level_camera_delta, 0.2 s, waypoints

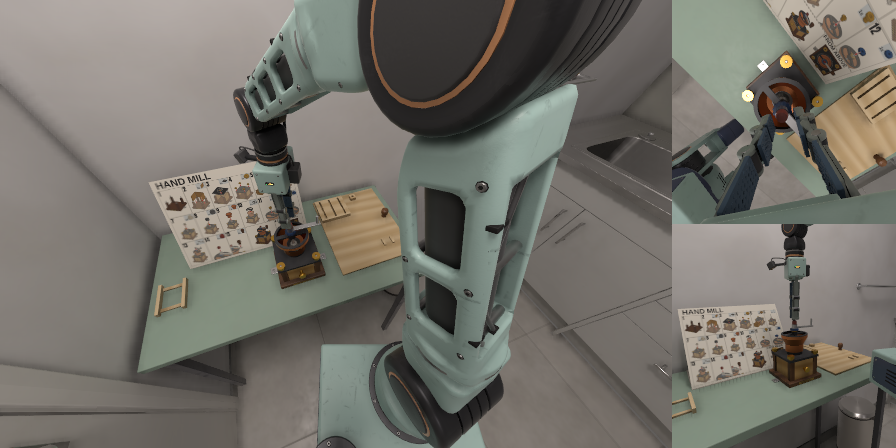R -129 445 396, -1 100 0, 10 0 100, 30. Base. Camera 691, 0 77 64, 100 0 0

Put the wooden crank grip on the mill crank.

R526482517500504500500 B500500500
